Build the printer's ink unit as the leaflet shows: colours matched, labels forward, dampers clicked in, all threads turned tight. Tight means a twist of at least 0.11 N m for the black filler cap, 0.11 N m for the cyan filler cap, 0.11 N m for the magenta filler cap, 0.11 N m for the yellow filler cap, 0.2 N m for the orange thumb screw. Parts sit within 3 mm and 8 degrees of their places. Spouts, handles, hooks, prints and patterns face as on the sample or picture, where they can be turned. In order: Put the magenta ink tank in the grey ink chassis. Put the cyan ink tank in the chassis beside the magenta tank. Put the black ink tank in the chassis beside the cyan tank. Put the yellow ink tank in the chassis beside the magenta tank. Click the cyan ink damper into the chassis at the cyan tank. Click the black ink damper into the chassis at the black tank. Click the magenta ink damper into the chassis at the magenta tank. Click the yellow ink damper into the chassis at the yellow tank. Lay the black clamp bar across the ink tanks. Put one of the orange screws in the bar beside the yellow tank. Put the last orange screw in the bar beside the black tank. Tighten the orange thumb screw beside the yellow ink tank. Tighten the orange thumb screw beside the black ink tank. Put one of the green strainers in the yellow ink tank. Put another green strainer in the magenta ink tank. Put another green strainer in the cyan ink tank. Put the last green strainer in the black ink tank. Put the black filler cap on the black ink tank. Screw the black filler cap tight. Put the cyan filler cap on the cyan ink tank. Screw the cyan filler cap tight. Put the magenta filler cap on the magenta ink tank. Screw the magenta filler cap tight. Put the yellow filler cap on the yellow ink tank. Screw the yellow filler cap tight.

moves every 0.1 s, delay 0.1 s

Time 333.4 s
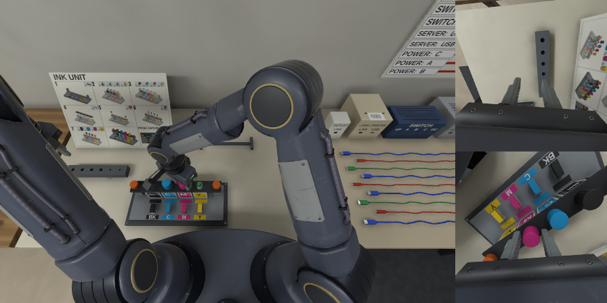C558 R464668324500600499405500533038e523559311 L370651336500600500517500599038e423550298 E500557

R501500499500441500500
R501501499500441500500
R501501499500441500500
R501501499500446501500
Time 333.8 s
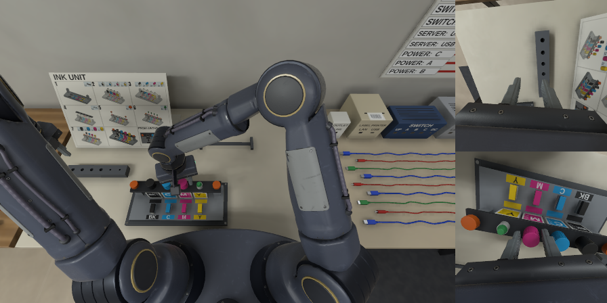C558 R464668324500600500412500452038e528564318 L370651336500600500517500599038e423550298 E500557

R501500499500464501500
R501501499500486500500
hold
hold
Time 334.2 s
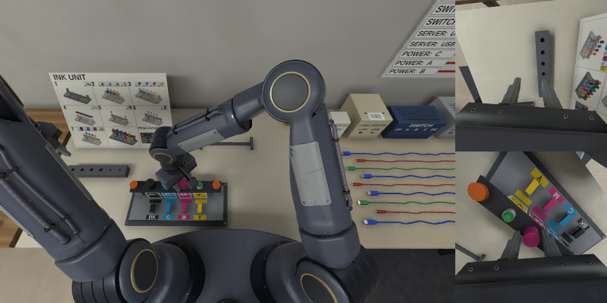C558 R464668324500600500432500426038e529566321 L370651336500600500517500599038e423550298 E500557

R501500500500501500485
hold
hold
hold
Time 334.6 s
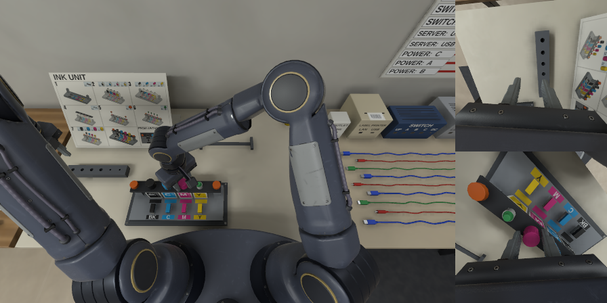C558 R464668324500600500432500427029e529566321 L370651336500600500517500599038e423550298 E500557

hold
hold
R501501499500503500500
R501501499500523500500
R501501499500545500500
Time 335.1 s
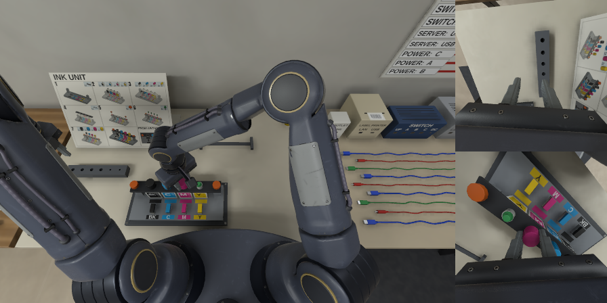C558 R464668324500600499423500436028e529566320 L370651336500600500517500599038e423550298 E500557

R501501499500556500500
R501501499500558500500
R501501499501559500500e487486480
R501501498501557500500
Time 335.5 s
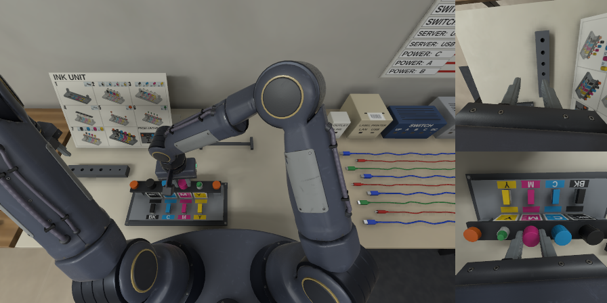C558 R464668324500600499401500512028e524561313 L370651336500600500517500599038e423550298 E500557

R501501498500558500500
R501501498500558500500
R501501498500558499500
R501501499500559499500
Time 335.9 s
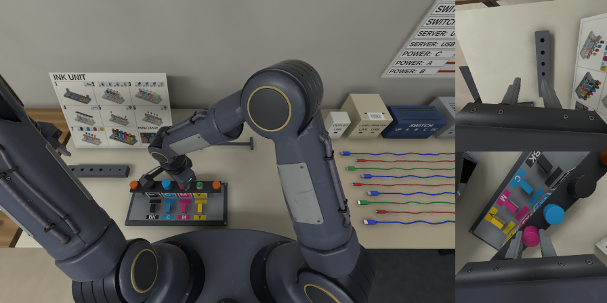C558 R464668324500600500442500582028e519557306 L370651336500600500517500599038e423550298 E500557

R501501499500558500500
R500501499500558500500
R500501499500559500500e483495478
R500501499500559500500
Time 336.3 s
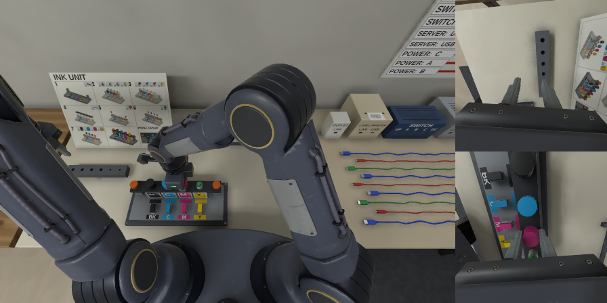C558 R464668324500600500522500598028e513555298 L370651336500600500517500599038e423550298 E500557

R500501499500559500500
R500501499500559500500
R500501499500559500500
R500501499500558500500
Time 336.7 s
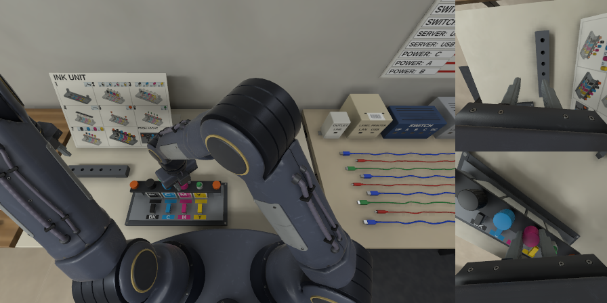C558 R464668324500600500587500549028e507554289 L370651336500600500517500599038e423550298 E500557

R501501499500558500500
R501501499499557500500
R501501499499559500500
R501501499500559500500
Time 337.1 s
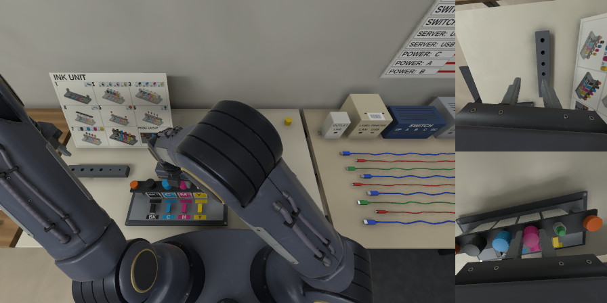C558 R464669324500600499595500469028e501555282 L370651336500600500517500599038e423550298 E500557

R501501500500559499500e481508477
R501501500500558499500
R501501499500559500500
R501501499500558500500
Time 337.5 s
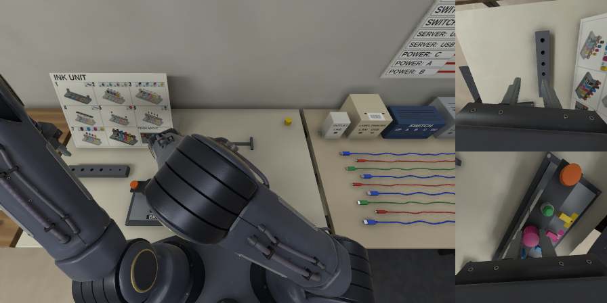C558 R464669324499600499539500408028e494559273 L370652336500600500517500599038e423550298 E500557

R501501499500557499500
R501501499500558499500
R501501499500558499500
R501501499500559500500e485517481
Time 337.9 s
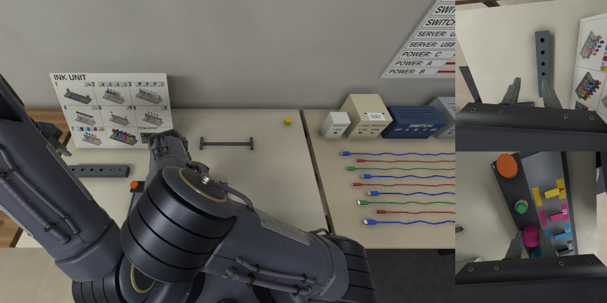C558 R464669324500600500458500409028e488564266 L370652336500600500517500599038e423550298 E500557

R501501499500558500500
R501501499500555499500
R501501499500535500500
hold
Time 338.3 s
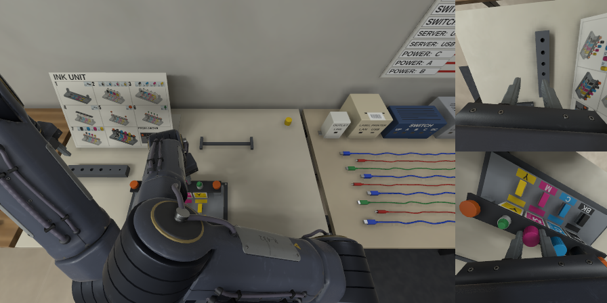C558 R464669324500600500409500458028e483570260 L370651336500600500517500599038e423550298 E500557

R501500498500503500500
hold
hold
R501500499500500500510
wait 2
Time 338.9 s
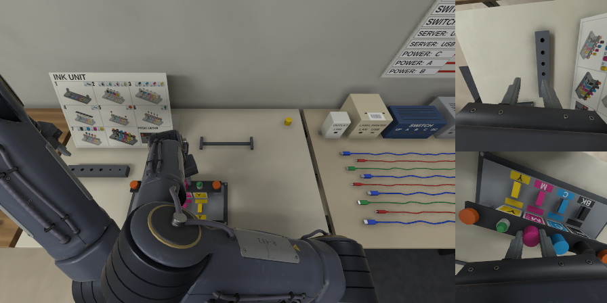C558 R464669324500600500409500460029e483570260 L370651336500600500517500599038e423550298 E500557

hold
R501499499
R501491499
R501480499e503495492
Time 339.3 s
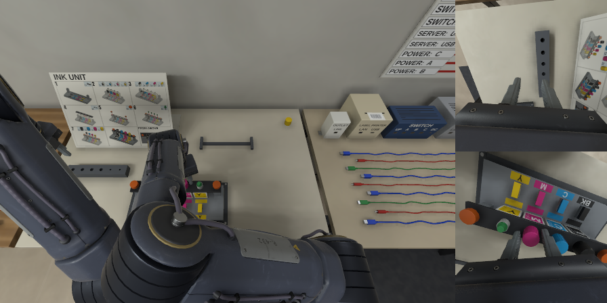C558 R464667324500600500408500460038e484569259 L370651336500600500517500599038e423550298 E500557

R503466500e505492488
R506457503500497500506e509488490
R520471514500491500500e511486507
R534493526500484500500e511487525
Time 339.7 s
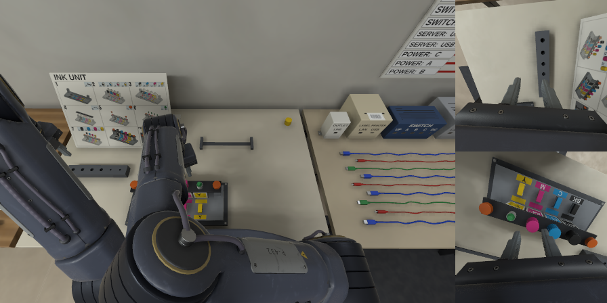C558 R467653327500600500411500455038e487565257 L370651336500600500517500599038e423550298 E500557

R543506534500480500500e512489536
R543508534500479500500e513491538
R543509532500480500500
R542509531500480500500
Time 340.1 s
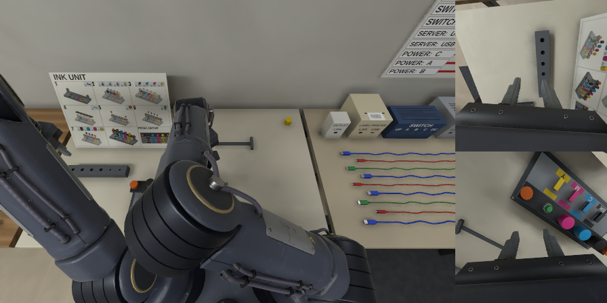C558 R484655341500600499427500431044e492561272 L370651336500600500517500599038e423550298 E500557

R543511532500480500500
R543511534501479500500
R542511533501480500500
R542511532500480500500
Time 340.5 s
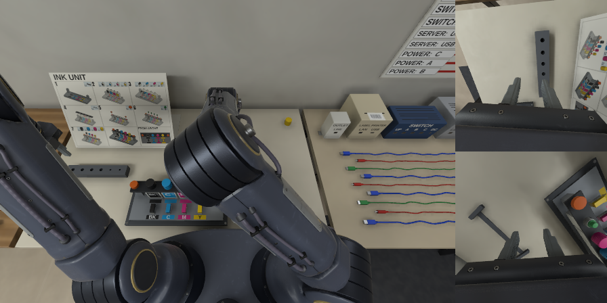C558 R501660355500600500450500413044e500559289 L370651336500600500517500599038e423550298 E500557

R542511532500479500500
R542511532501479500500
R543511533501479500500
R542511533500480500500e525511535
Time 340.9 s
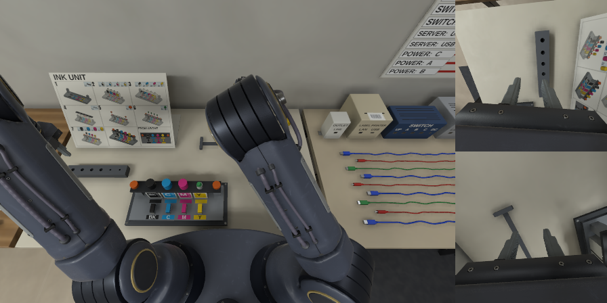C558 R518664369500600500478500403044e511561305 L370651336500600500517500599038e423550298 E500557

R542512533500480500500e526514534
R542513533501480500500e528515533
R542513532501480500500e531516531
R543512532500479500500e532519530
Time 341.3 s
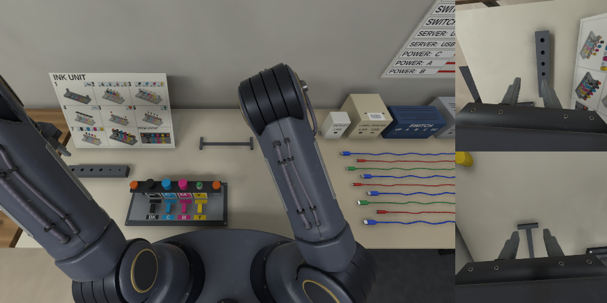C558 R535669383500600500506500400044e522568319 L369652336500600500517500599038e423550298 E500557

R541512532500480500500
R542513532501480500500
R541514532501480500500
R542514532500479500500
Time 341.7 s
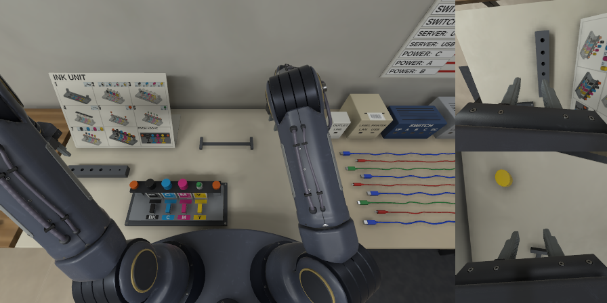C558 R552674397500600500535500406044e536578330 L369651336500600500517500599038e423550297 E500557

R541514532500480500500
R539514530501481500500
R530513523501485501500
R519510514501490500500
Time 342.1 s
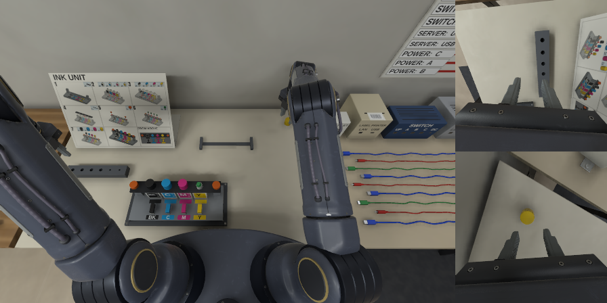C558 R567680409500600500558500419044e550592338 L369651336500600500517500599038e422550297 E500557

R509506506500495500500
R503502502
hold
R500500499501500500500
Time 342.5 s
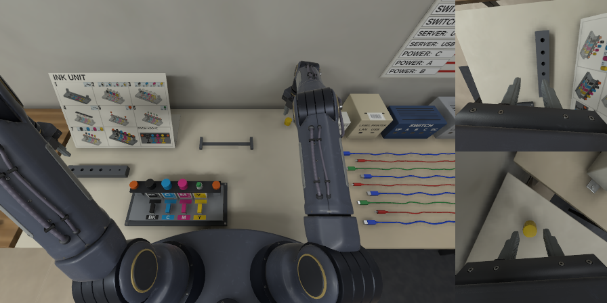C558 R569681411500600499562499422044e552596339 L369651336500600500517500599038e422550297 E500557

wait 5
R500501499
hold
hold
hold
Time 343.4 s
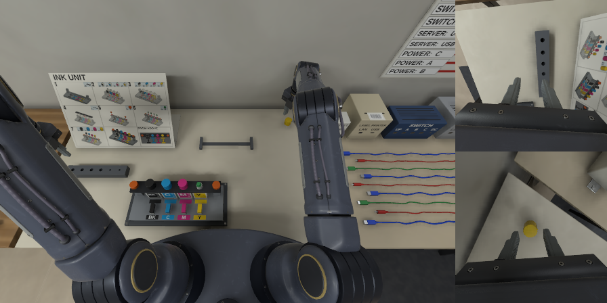C558 R569681411500600500562500422044e552596339 L369651336500600500517500599038e422550297 E500557

R500508499
R499516500
R500520500
R501519499
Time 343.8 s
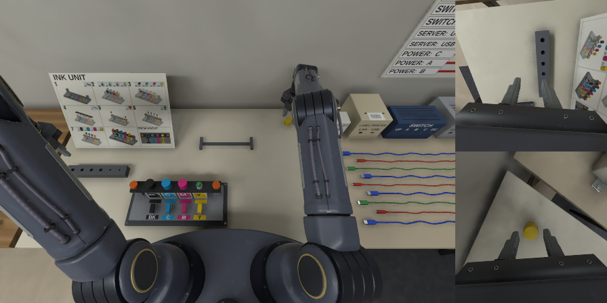C558 R569686411500600500562500422044e552599340 L369651336500600500517500599038e422550297 E500557

R501511499
R500505498
R500501499
R500500499500500500460
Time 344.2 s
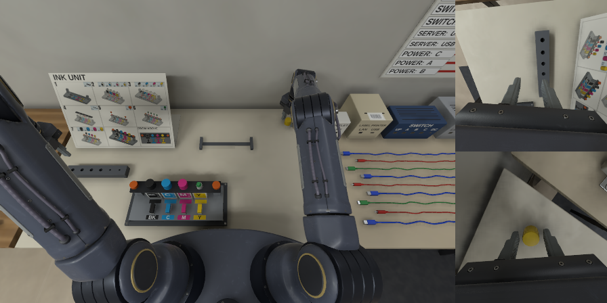C558 R569689411500600500562500422044e552601341 L369651336500600500517500599038e422550297 E500557

R500500499500500500460
R501501499500500500460
R501501499500500500464
hold
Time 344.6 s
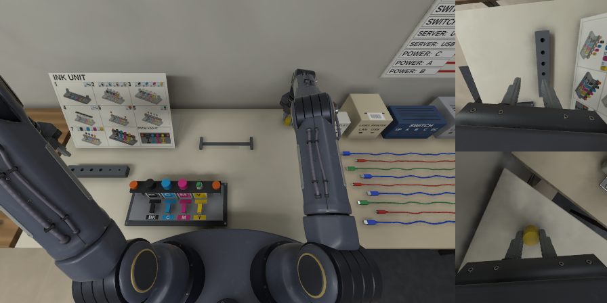C558 R569689411500600500562500422028e552601341 L369651336500600500517500599038e422550297 E500557

hold
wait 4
R498496496500498500500
R494490493500495500500
R484486485501490500500
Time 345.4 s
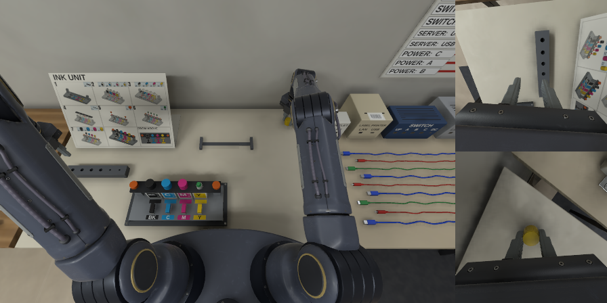C558 R568687410500600500565500424028e551598340 L369651336500600500517500599038e422550297 E500557

R476485476500486500500
R470485470500483500500e476461485
R468487469499481500500
R467488467499480500500
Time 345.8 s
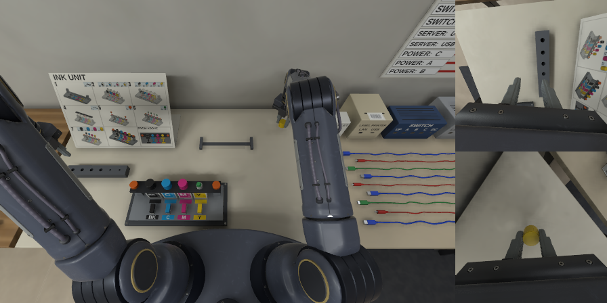C558 R556681399500600500580500441028e542582334 L369651336500600500517500599038e423550297 E500557

R467488467500480500500
R467488467500481500500
R467489468500481500500
R466490468499481500500
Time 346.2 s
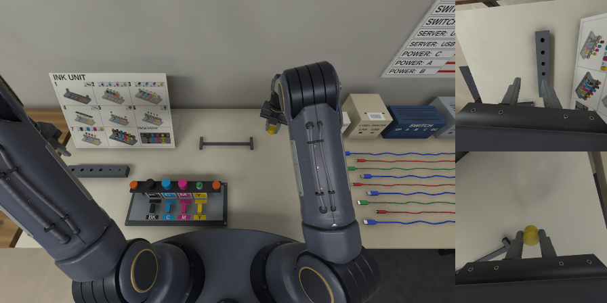C558 R542676386501600500594500466028e536569325 L369651336500600500517500599038e423550297 E500557

R467490468499481500500
R467490468499481500500
R467490467500480501500
R466490467500480501500
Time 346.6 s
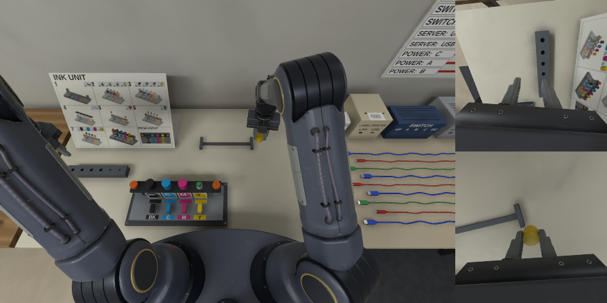C558 R528672373500600500600500493028e532560315 L369651336500600500517500599038e423550297 E500557

R468491468500481500500
R466491467500481500500
R467491467499481500500
R467491467499481500500e489488478
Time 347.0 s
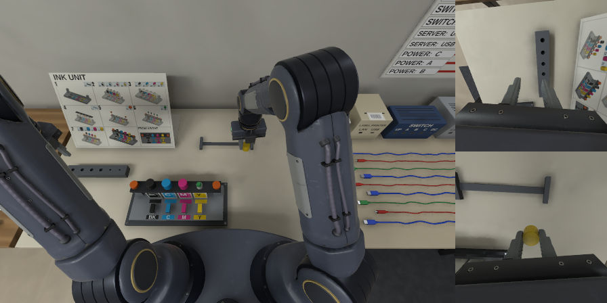C558 R514667360500600500598500521028e528553306 L369651336500600500517500599038e423550298 E500557

R466492467500480500500
R466492467500480500500
R467492467500480501500
R466492466499481501500
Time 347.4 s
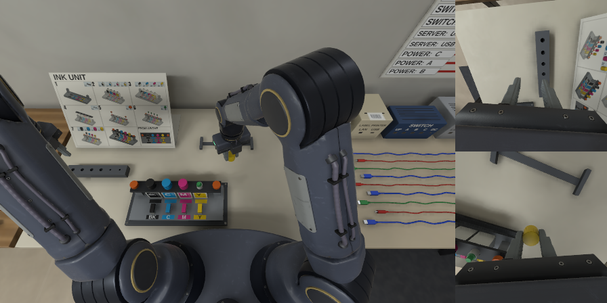C558 R500664346500600500588500548028e525549298 L370651336500600500517500599038e423550298 E500557

R467493467500481500500
R466493466500481500500
R467494467500481500500
R470495471500483500500
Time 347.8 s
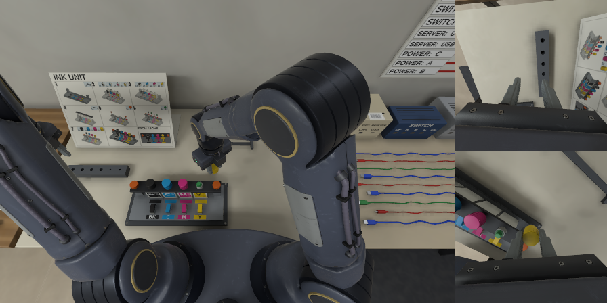C558 R486661332500600500572500570028e521546290 L370651336500600500517500599038e423550298 E500557

R475498475500485500500
R482501482499489501500
R489502488499489501500
R495502494500474500500
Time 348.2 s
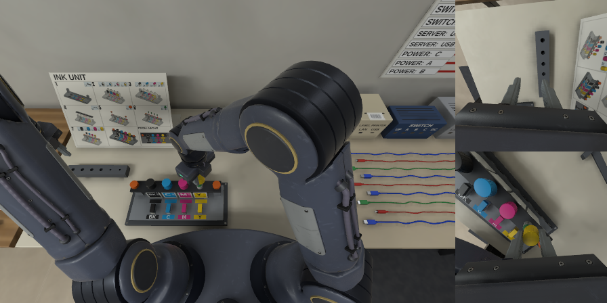C558 R478660325500600500557500582028e519546288 L370651336500600500517500599038e423550298 E500557

R499501497500454500500e509500510
R500501499500444500500
R501501499500442500500
R501501499500443500500
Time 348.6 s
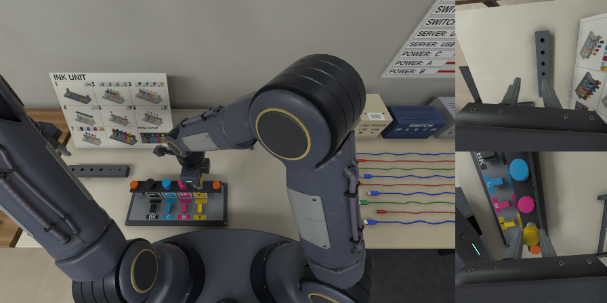C558 R477660324501600500490500599028e523547293 L370651336500600500517500599038e423550298 E500557

R501500499500441501500
R501500500500443501500
R501501499500442500500
R501501499500441500500
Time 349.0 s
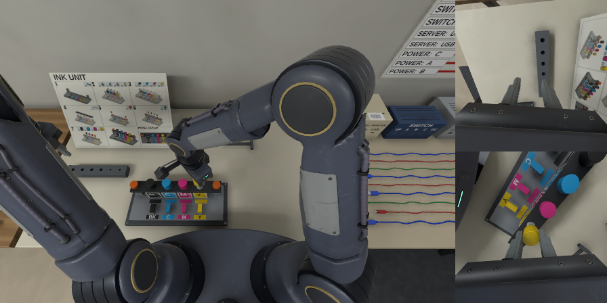C558 R477660324500600500419500559028e530549301 L370651336500600500517500599038e423550298 E500557

R501501499500442500500e513506515
R501501499500443500500
R501501499500442500500
R501501499500442500500
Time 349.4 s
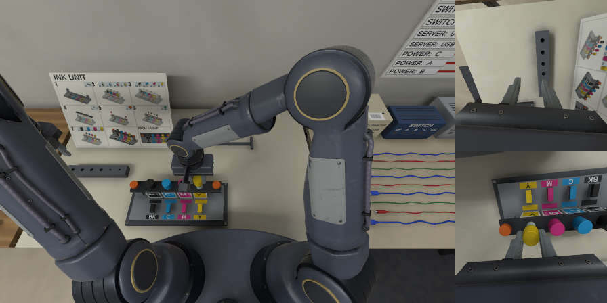C558 R477660324500600500402500479028e535552308 L370651336500600500517500599038e423550298 E500557

R501501499500441500500
R501501499500443501500
R501500499499446500500e511509513
R501500499500464500500
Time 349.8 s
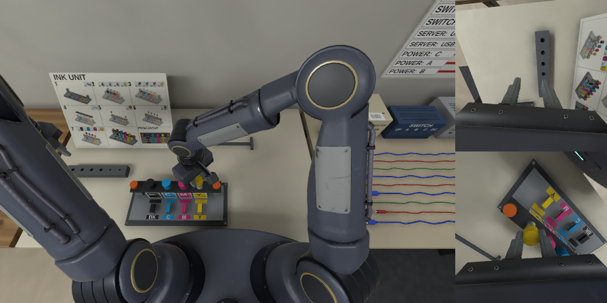C558 R477660324500600500448500414028e540557315 L370651336500600500517500599038e423550298 E500557

R501500499500486500500
R501501499
hold
hold
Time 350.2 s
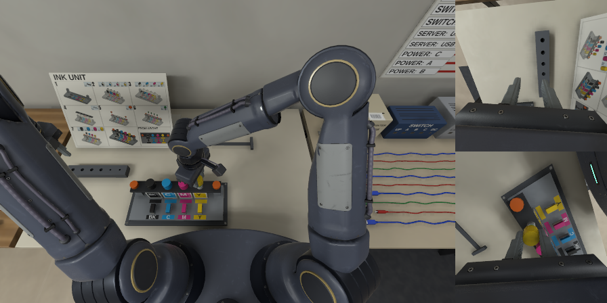C558 R477660324500600500459500409028e541557316 L370651336500600500517500599038e423550298 E500557

R501502499
R500504499500500500500
R500505499
R501506499
R501507499
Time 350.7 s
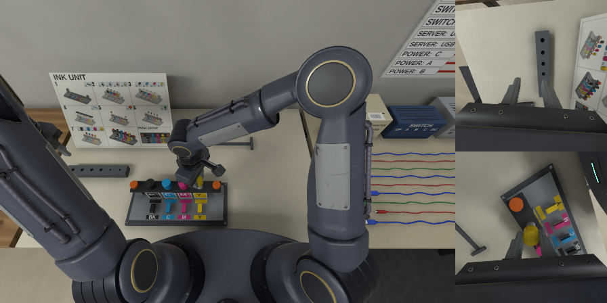C558 R477662324500600500459500409028e540558316 L370651336500600500517500599038e423550298 E500557

R501507499
R501506499
R501506499
R501507499
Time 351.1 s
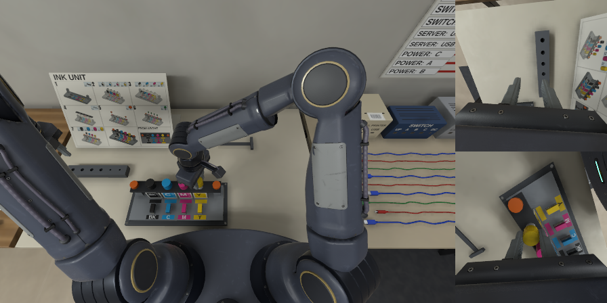C558 R477664324500600500459500409028e539559317 L370651336500600500517500599038e423550298 E500557

R501507499
hold
hold
R501502499500523500505
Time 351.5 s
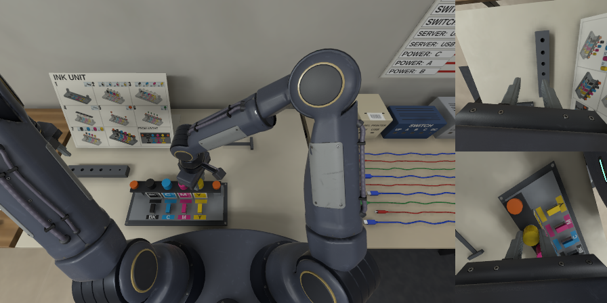C558 R477666324500600500459500409028e538560317 L369651336500600500517500599038e423550298 E500557

R501502499500546500500
R501502499500558500500
R501502499500559499500
R501502499500560499500
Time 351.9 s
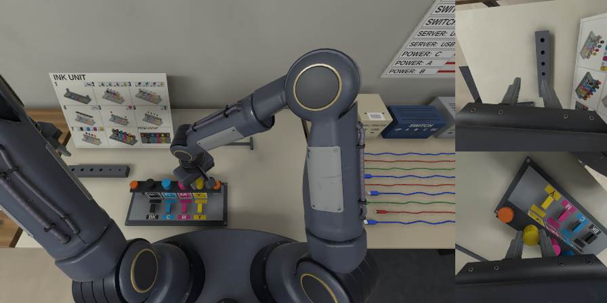C558 R477666324500600499414500449028e534556312 L369651336500600500517500599038e423550298 E500557

R501502499501559499500e483489481
R500502499501560499500
R500502498501560499500
R500502498501559500500
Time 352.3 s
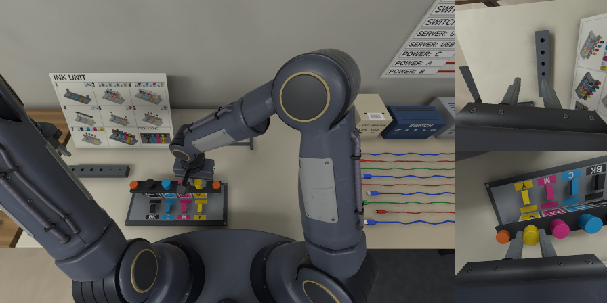C558 R477666324500600499405500530028e528552305 L369652336500600500517500599038e423550298 E500557

R500502498500559500500
R500502498500559500500e482495480
R500502498500558500500
R500502499500559499500
